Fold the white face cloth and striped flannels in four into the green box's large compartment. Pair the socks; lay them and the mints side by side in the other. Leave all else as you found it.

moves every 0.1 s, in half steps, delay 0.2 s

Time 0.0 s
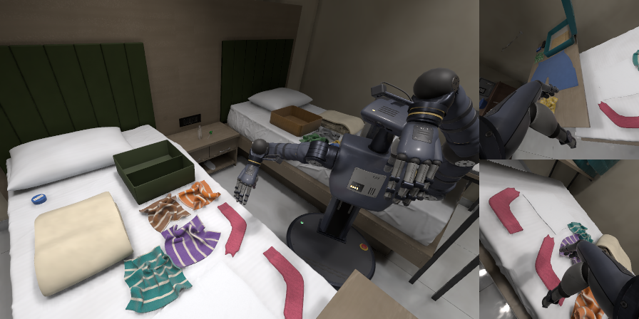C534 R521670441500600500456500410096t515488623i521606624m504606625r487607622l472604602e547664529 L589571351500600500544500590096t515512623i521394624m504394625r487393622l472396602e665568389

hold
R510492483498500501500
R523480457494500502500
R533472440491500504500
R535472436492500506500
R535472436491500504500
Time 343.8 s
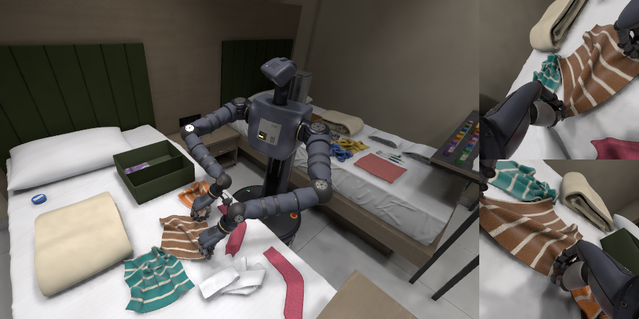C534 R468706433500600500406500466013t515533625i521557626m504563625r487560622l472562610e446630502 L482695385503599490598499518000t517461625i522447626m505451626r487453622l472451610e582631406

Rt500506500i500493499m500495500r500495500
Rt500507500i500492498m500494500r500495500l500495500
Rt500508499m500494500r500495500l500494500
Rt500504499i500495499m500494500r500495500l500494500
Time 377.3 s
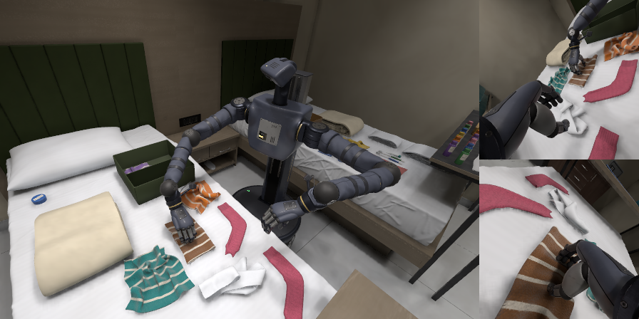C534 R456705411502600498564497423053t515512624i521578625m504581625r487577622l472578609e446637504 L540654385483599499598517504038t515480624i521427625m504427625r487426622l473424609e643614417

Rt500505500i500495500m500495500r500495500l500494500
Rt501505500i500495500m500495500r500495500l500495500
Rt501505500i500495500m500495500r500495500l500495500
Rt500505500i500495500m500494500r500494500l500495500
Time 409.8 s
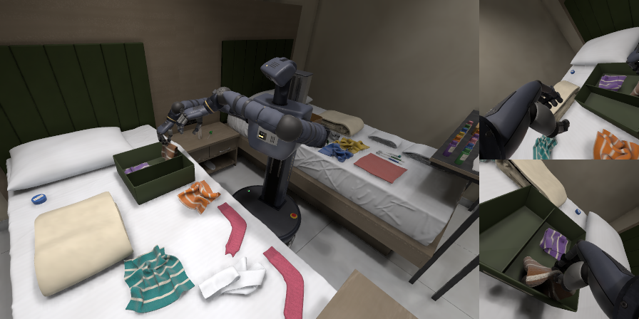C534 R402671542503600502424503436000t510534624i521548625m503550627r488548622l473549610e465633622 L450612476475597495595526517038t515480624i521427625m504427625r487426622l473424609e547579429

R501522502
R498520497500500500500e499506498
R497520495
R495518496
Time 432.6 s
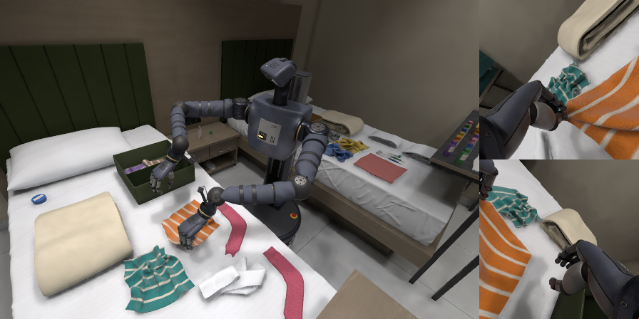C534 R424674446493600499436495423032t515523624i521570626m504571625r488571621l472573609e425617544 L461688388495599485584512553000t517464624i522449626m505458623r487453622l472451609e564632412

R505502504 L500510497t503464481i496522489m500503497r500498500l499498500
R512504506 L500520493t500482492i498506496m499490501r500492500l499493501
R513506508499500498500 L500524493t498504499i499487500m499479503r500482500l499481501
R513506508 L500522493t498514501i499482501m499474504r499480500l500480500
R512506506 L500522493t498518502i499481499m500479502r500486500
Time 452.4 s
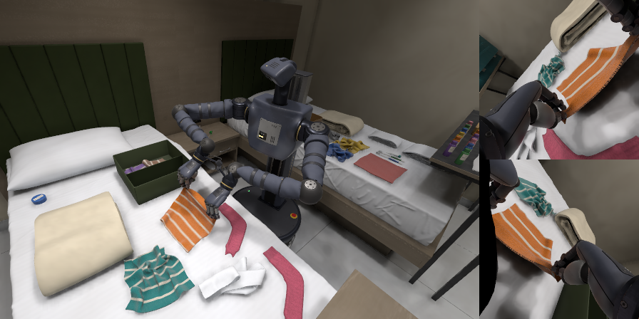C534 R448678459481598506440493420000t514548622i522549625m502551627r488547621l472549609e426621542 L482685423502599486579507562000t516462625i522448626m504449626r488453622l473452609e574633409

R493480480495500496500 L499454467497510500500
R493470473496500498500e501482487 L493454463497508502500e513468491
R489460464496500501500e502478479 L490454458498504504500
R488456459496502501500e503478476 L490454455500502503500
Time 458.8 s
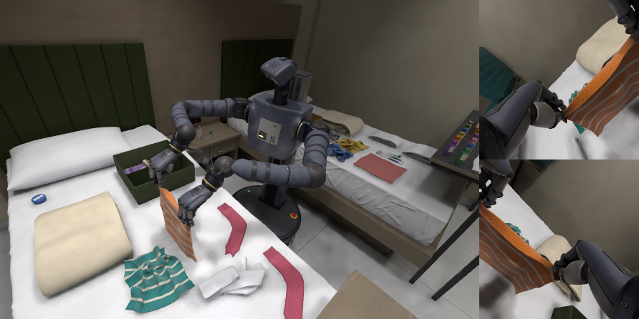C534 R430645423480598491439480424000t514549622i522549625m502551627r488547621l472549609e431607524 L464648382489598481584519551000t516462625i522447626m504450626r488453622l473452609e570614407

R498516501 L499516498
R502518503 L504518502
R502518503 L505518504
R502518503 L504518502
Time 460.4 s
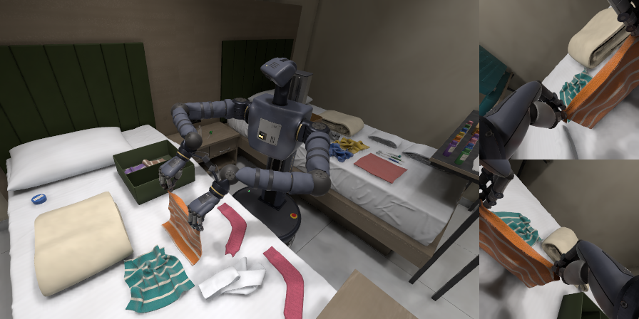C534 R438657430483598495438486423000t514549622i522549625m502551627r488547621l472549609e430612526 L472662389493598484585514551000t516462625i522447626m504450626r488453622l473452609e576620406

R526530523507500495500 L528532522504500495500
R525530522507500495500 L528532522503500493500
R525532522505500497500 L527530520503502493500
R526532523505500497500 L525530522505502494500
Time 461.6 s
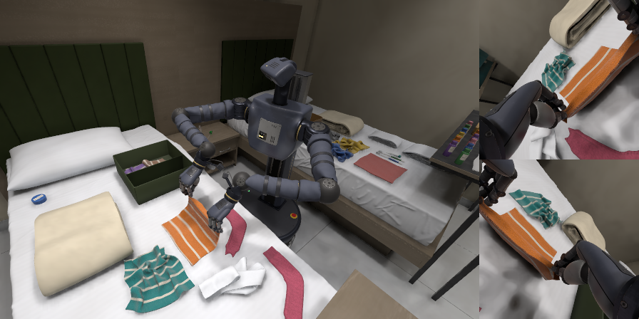C534 R454677444492600506437499422000t514549622i522549625m502551627r488547621l472549609e429620529 L488681403505599491586501552000t516462625i522447626m504450626r488453622l473452609e587628405

hold
R491508494502500499500 L494504495500500497500
R484516487 L488508489500498497500
R481518484503500498500 L485510486500498497500e480494502
R481518484503500498500 L485510486502498496500
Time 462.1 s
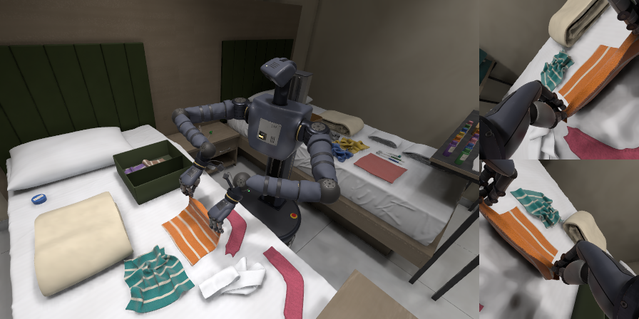C534 R455678445492599507437500422000t514549622i522549625m502551627r488547621l472549609e429621528 L489682404505599491586500552000t516462625i522447626m504450626r488453622l473452609e587628405

R482518485 L485508486
R482520485502500499500 L485508486500498497500
R481520484503500498500 L485508486500498497500
R481518484503500498500 L485510486502498496500
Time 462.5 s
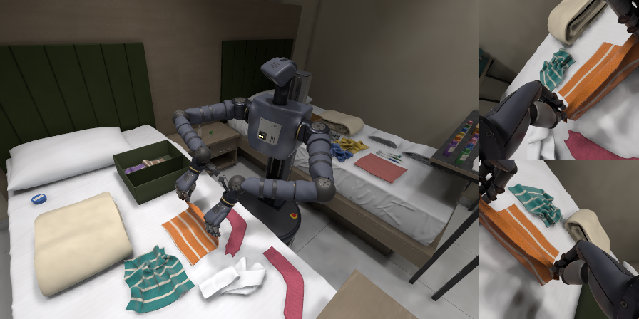C534 R451682441494599509437503422000t514549622i522549625m502551627r488547621l472549609e430622527 L486684401508599493585497553000t516462625i522447626m504450626r488453622l473452609e583628406

R481516484503500498500 L484512487502498496500
R481516484503502498500 L485514486502498496500
R480516485505502497500 L484514484504500495500
R481514484504500495500 L484514484504500495500
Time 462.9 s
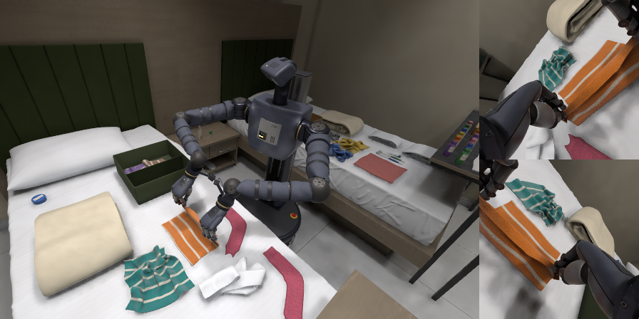C534 R447686438496599511438506422000t514549622i522549625m502551627r488547621l472549609e431624525 L482687398511599494584494555000t516462625i522448626m504450626r488453622l473452609e578629407

R480514482504500495500 L482514485504498495500
R478514483505502497500 L484514484502498496500
R481516484505502497500 L484514484502500496500
R481516484503502498500 L484516484504500495500
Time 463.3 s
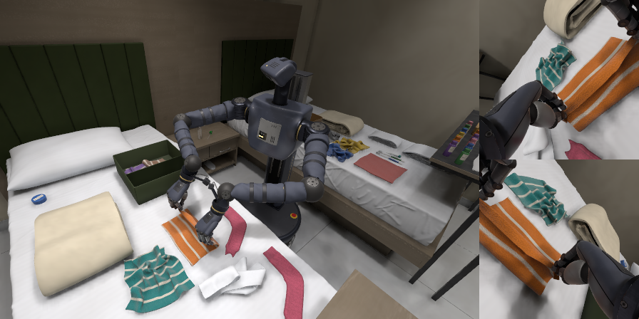C534 R443690434499599515437511423000t514549622i522549625m502551627r488547621l472549609e432626522 L479690395515599497583489555000t516462625i522448626m504450626r488453622l473452609e573630409

R480514485503502498500 L482516485504500495500
R481514484505500497500 L482514485502498496500
R482516485505500497500 L485514486502498496500
R484516487505502497500 L488514486503500493500
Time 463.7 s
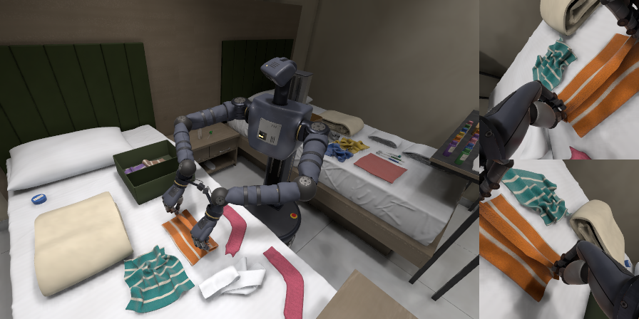C534 R440693431502598518437515424000t514549622i522549625m502551627r488547621l472549609e434627519 L476694392519598500582484555000t516462625i522448626m504450626r488453622l473452609e567631411

R484514487503502498500 L489516488503500493500
R484514487503500498500e508498484 L488516489502500496500
R485516489505500497500 L488514489502498496500
R485514489505502497500 L489514488504498495500
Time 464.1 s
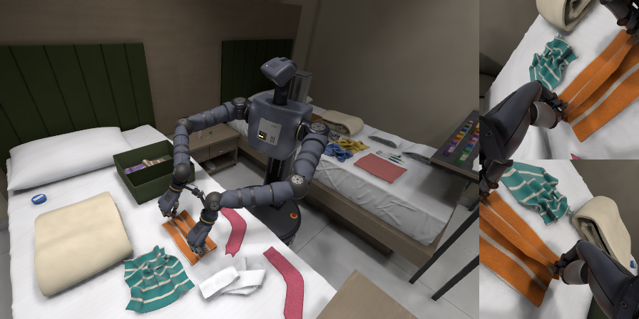C534 R436697428505597522437520425000t514549622i522549625m502551627r488547621l472549609e436629515 L473697389523597502581480555000t516462625i522448626m504450626r488453622l473452609e561632414

R485514489505502497500 L488514486504500495500
R484514487503500498500 L486516488502500496500
R484516487503500498500 L488516489502500496500
R485516489503502498500 L489514491502500496500
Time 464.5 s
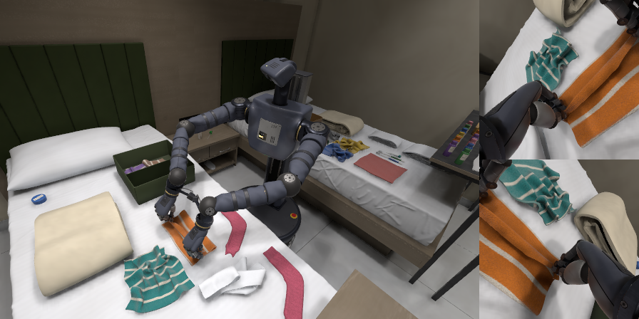C534 R434699426508597525437524426000t514549622i522549625m502551627r488547621l472549609e439629511 L471700387526597505580476555000t516462625i522448626m504450626r488453622l473452609e554634418

L493508493
R496502498502500499500
R497498500500500500500
hold
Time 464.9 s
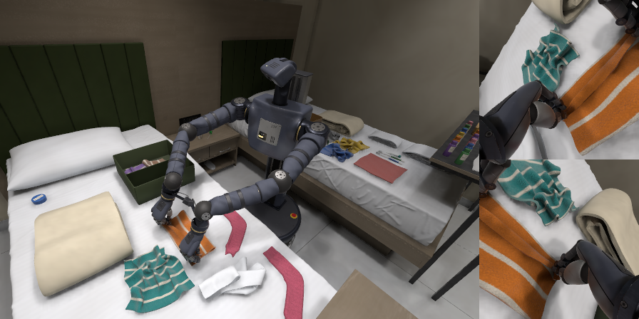C534 R431703423510596527437528427000t514549622i522549625m502551627r488547621l472549609e442631507 L468703385528596507579472555000t516462625i522448626m504450626r488453622l473452609e547634423

hold
Rt506532480r500501500 Lt505459477m501513493l500499500
Rt504519489i497487494m502494495r499507501l499506501 Lt503471485i498514493m500505496r499494500l498493501
Rt502493500i499506500m501510498r499514501l498515501 Lt500496497i499492500m500488500r499484501l498486502
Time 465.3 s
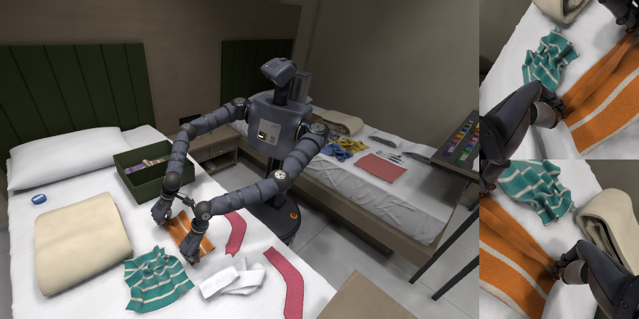C534 R431703423510596528437528427000t514549622i522549625m502551627r488547621l472549609e442631507 L468703385528596507579473555000t516462625i522448626m504450626r488453622l473452609e547634423

Rt501474503i500517500m501516498r499524501l499522501 Lt499515500i499483501m500479500r499476500l500476500
Rt502469503i501522500m501519499r500517500l501519499 Lt499520500i499480499m501481500r500481500
Rt501477502i499518500m501515500r501510499 Lt499521501i499484498m500485499r501489499
R502500499i499510500r501506499l502506499 Lt500509500i499493499m500494500r501495499l501495499
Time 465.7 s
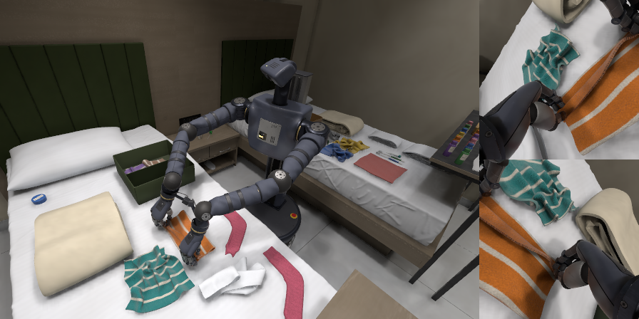C534 R431703424510596528437528427010t515536624i522559625m503562625r487565622l470567611e442631507 L468703385528596507579473555016t516467624i521436627m504435626r486434622l471433610e547634423

Rt500498500 Lt500502500i500499500m500498500
Ri500501500r500503500
Lt500499500
hold
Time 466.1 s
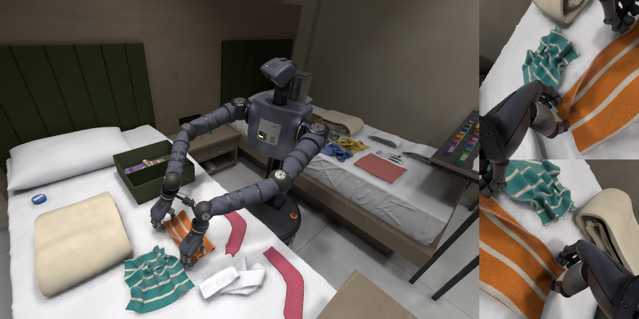C534 R431703423510596527437528427039t515520625i521573626m504574625r488574621l473576609e442631507 L468703385528596507579473555039t515480624i521426625m504426625r487426621l473425609e547634423

R496500498495500503500 L498498497498500504500
R494498495490500507500 L494498495494500509500
R492498496489500508500 L495500493493498510500
R492498496489500508500 L494500495494500512500
R491500494490500510500 L493500493492500513500
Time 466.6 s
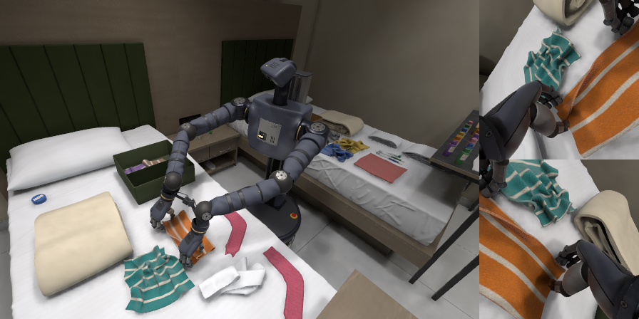C534 R430703423508597524436523426039t515520625i521573626m504574625r488574621l473576609e441631508 L467703384525597505580476556039t515480624i521427625m504426625r487426621l473425609e549635422

R493500493490500510500 L493500493492500513500e518498487
R494498495489500508500 L494500495494500512500
R492498496489500508500 L494498495494500512500
R492500496489500508500 L494498495492500513500
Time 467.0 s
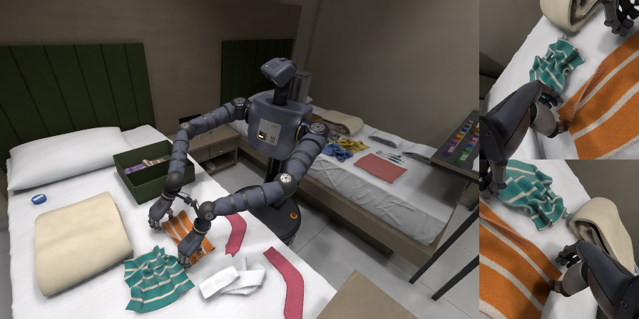C534 R428703421501599516435513425039t515520625i521573626m504574625r488574621l473576609e440632510 L465703383516599499581487557038t515480624i521427625m504426625r488426621l473425609e553635419

R493500493489500508500 L493498493492500513500
R493498493490500507500 L493500493493500510500
R494498495489500508500 L493500493493500510500
R492498496488500511500 L494496495492500513500
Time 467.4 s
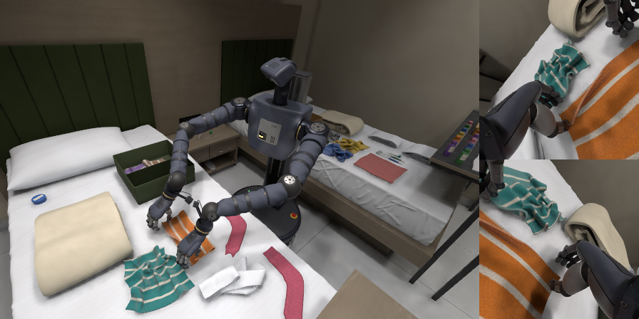C534 R426702419495600508435503424039t515520625i521573626m504574625r488574621l473576609e438632513 L463702381507600494582498557039t515480624i521427625m504426625r488426621l473425609e556636417

R494496495486500512500e494496509 L495494493490500514500
R494494495486500512500e494498509 L494494495489500515500
R492492496486500512500 L494496495489500515500
R493496497486500512500 L494496495489500515500
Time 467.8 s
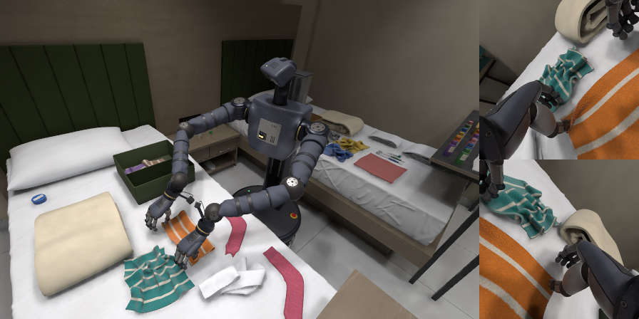C534 R425702418489599500435493424039t515520625i521573626m504574625r488574621l473576609e438633515 L462702380499599488582507557039t515480624i521427625m504426625r488426621l473425609e559637416

R495492496486500512500 L494492495490500514500
R497482495490500507500 L495480496494500512500
R498470497495500503500 L499470498e510484490
R496464498 L499464498498500504500
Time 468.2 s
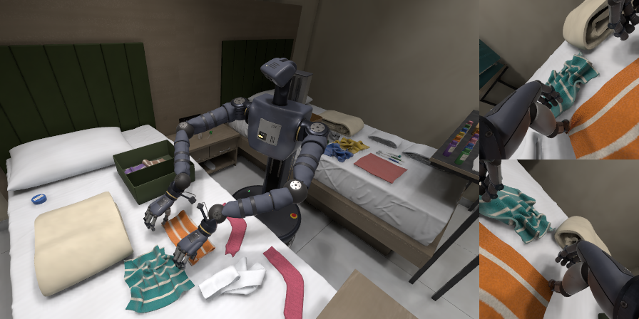C534 R423701417480597490436479426039t515520625i521573626m504574625r488574621l473576609e437634517 L460701378488597480580521556038t515480624i521427625m504426625r487426621l473425609e563640415

R497464500498500501500 L498464497
R499466498497500502500 L497466500498500501500
R501466502 L500464500
R509464516503496498500e487474516 L519464506503504498500
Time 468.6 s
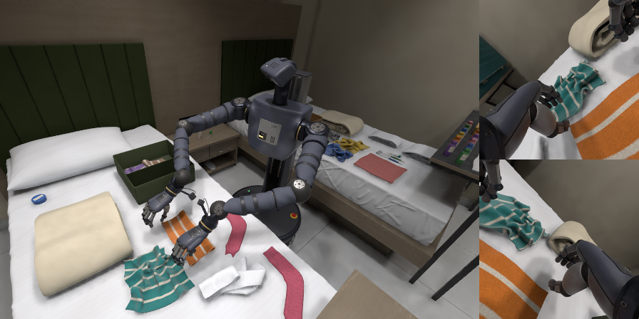C534 R422694416477596486437474427039t515520625i521573626m504574625r488574621l473576609e435632518 L459694378484596478579526555038t515480624i521427625m504426625r488426621l473425609e565636413

R516464533507494493500e481468528 L537464511507506493500
R522464541509492491500e479470537 L545464515509508491500
R523464543510492490500e480470538 L544466518510510490500
R523464543509492489500 L545466515509510489500
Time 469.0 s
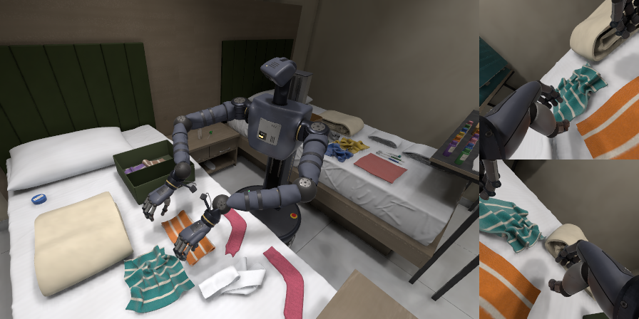C534 R424686419479597487438476425039t515520625i521573626m504574625r488574621l473576609e433627522 L463686379485597480581524554038t515480624i521427625m504426625r488426621l473425609e570632410

R523466543509492489500 L545464515509508489500
R522466541510492490500 L545462515509508491500
R519468538509492491500 L542468514509508491500
R513478522505494494500 L526480509
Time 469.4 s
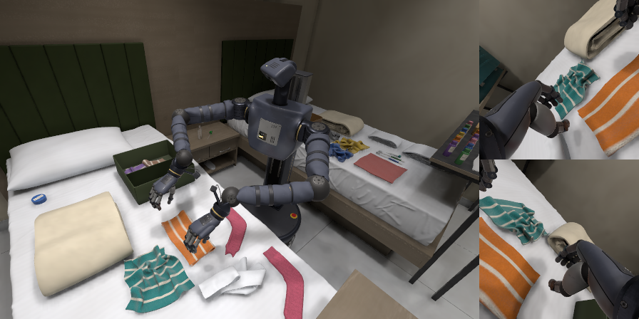C534 R428679428486599491441484421039t515520625i521573626m504574625r488574621l473576609e429621530 L472679382490599486585516550038t515480624i521427625m504426625r488426621l473425609e579626406

L507494503503502498500
hold
hold
hold
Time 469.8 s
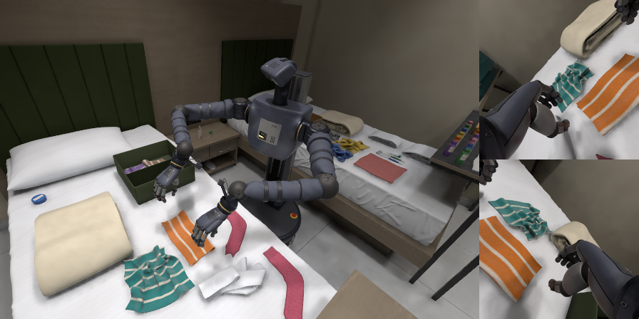C534 R432674434491600496445491417039t515520625i521573626m504574625r488574621l473576609e427618534 L479674385494599491588509547038t515480624i521427625m504426625r488426621l473425609e584623405

R501500502 L501498502
R503502498500494500500t500494500i500507500m500507501r500507500l500507500 L517494500500504500500
R510506493500482497500 L542486497501510502500e549486493
R516508488500474497500m500505500 L561478496502512503500
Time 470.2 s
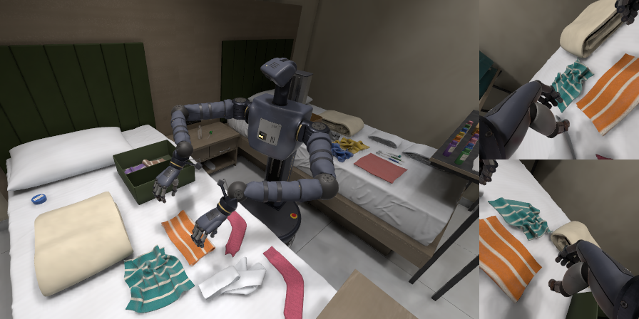C534 R432674434491600496444492417039t515520625i521573626m504574625r488574621l473576609e427618534 L479674385495599491588509547038t515480624i521427625m504426625r488426621l473425609e583623405

R521508488502470496500 L567476497502514503500
R518508487502470496500t500499500 L567476497502516503500
R515508487500470497500e501496494 L567478497502516503500
R518510487500470497500 L567478497502516503500
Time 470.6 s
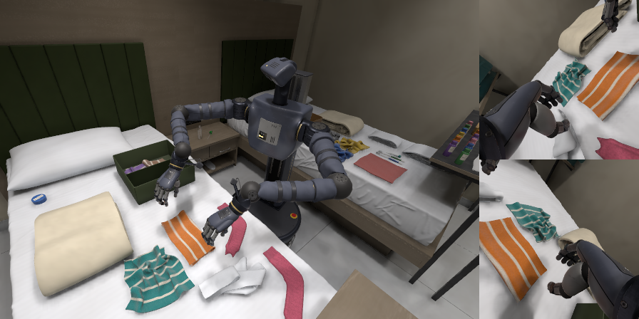C534 R435675432493600495457493410051t515514625i521580626m504580625r488581621l473582609e427619534 L488670384493599492591510541038t515480624i521427625m504426625r488426621l473425609e596620403

R518508487502470496500 L567476497502514503500
R520508486502472496500 L567476497502514503500
R520508486502472496500 L565478498502516503500
R518512485500470497500 L559480500502514503500
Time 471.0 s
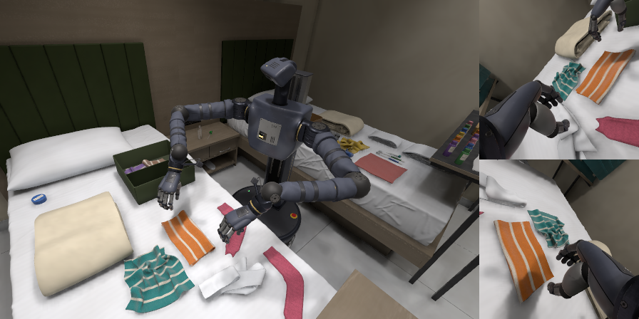C534 R439677429497600496481496402052t515514625i521580626m504580625r488581621l473582609e428619533 L505665383489599495595512529038t515480624i521427625m504426625r488426621l473425609e612619405

R519516482499468498500 L549484500501510502500
R521522478500468500500 L540488501500508500500
R520524476500468500500 L537490501500508500500
R520524476500468500500 L538490502501508502500
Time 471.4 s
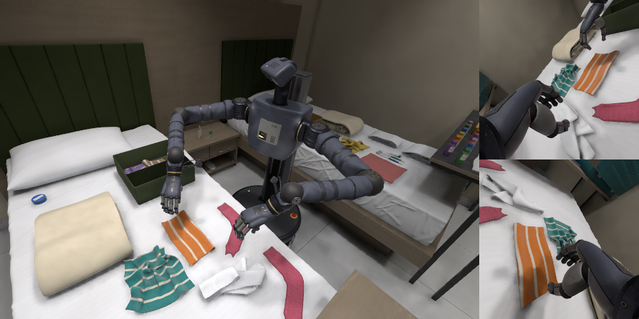C534 R443679426500600497501497400052t515514625i521580626m504580625r488581621l473582609e429621529 L516661383486599496597515520038t515480624i521427625m504426625r488426621l473425609e625618408

R520522476500468500500 L538488502501508502500
R521522478500468500500 L538488502501508502500
R520522476500468500500e521520461 L538488502500508500500
R520524476501468502500 L538488502500508500500
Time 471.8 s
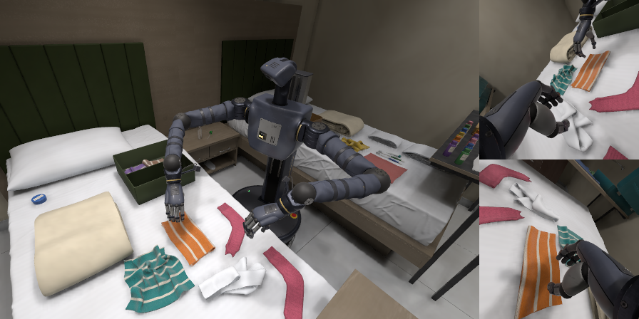C534 R447684421501600497525497403052t515514625i521580626m504580625r488581621l473582609e432626522 L524658384485599497598515514038t515480624i521427625m504426625r488426621l473425609e632618411

R520522476501468502500 L538488502501508502500
R521522478500468500500 L538490502501506502500
R520522476500468500500 L538490502501506502500
R516524481500474500500 L528490502500506500500
